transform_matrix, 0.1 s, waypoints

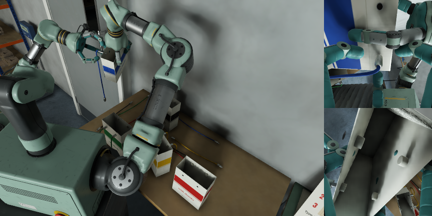R 556 -4 1338, 42 18 -89, -10 -97 -24, 66, tips 0 -49 146, 32 19 145, -30 23 146. L 516 49 1361, 1 -97 -26, 8 -26 96, 51, tips 0 37 135, 27 -16 133, -28 -16 133. Base. Camera -229 -338 1801, 73 11 -68, 20 -98 6
right matrix: 0.904 -0.097 0.417 0.556 -0.187 -0.966 0.180 -0.004 0.385 -0.240 -0.891 1.338; gripper: 0.066; thumb: 0.000 -0.049 0.146; index: 0.032 0.019 0.145; middle: -0.030 0.023 0.146
left matrix: 0.997 0.082 0.006 0.516 0.027 -0.259 -0.965 0.049 -0.078 0.962 -0.261 1.361; gripper: 0.051; thumb: 0.000 0.037 0.135; index: 0.027 -0.016 0.133; middle: -0.028 -0.016 0.133
base: 0.000 0.000 0.000

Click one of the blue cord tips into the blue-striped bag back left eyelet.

right matrix: 0.902 -0.089 0.423 0.555 -0.180 -0.967 0.180 -0.004 0.393 -0.239 -0.888 1.338; gripper: 0.052; thumb: 0.000 -0.037 0.145; index: 0.032 0.013 0.144; middle: -0.026 0.013 0.144
left matrix: 0.996 0.088 0.014 0.517 0.035 -0.246 -0.969 0.058 -0.081 0.965 -0.248 1.365; gripper: 0.050; thumb: 0.000 0.034 0.135; index: 0.028 -0.016 0.133
base: 0.000 -0.001 0.001
